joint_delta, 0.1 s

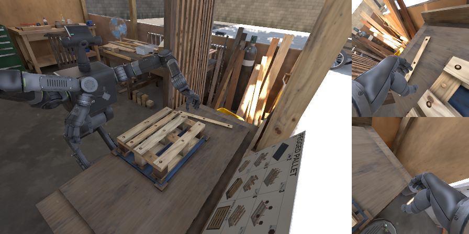R joints 145 39 -118 131 -76 104 -34, 346 -225 211, 0 0 -100, 37 -93 0, 62, tips 15 8 125, 21 85 126, 4 85 126, -12 85 122, -27 88 109. L joints 124 45 -119 93 75 -94 111, 544 353 159, 0 -1 -100, -36 -93 1, 45, tips 15 -17 124, 21 -77 125, 4 -77 125, -13 -77 122, -28 -79 109. Torso joints 247. Base. Camera 980 -443 726, -47 67 -58, 80 60 5

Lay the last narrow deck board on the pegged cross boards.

R500500500500500500500501t500500500i500500500m500500500r500500500l500500500 L468486475414505499540501t500500500i500500500m500500500r500500500l500500500 B500500500
